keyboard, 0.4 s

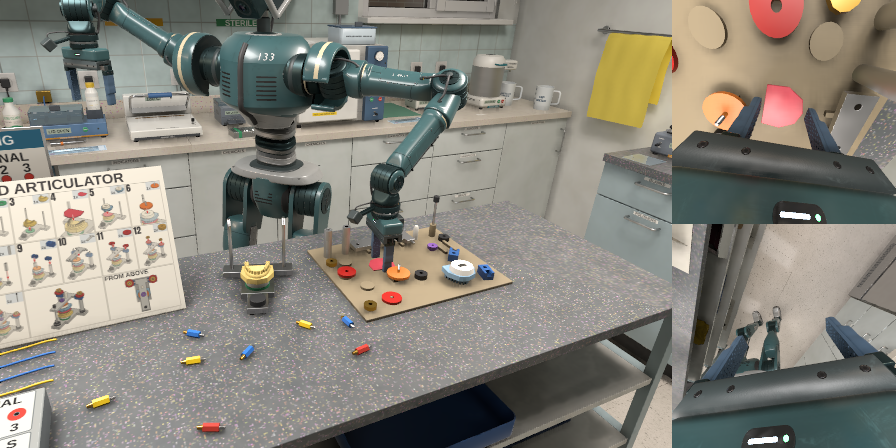R -612 259 1262, 0 100 0, -92 0 40, 110. L 129 580 1032, 1 100 0, -30 0 95, 61. Base. Camera 600, 1 43 90, 100 -3 0

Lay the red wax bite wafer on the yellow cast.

L> x11
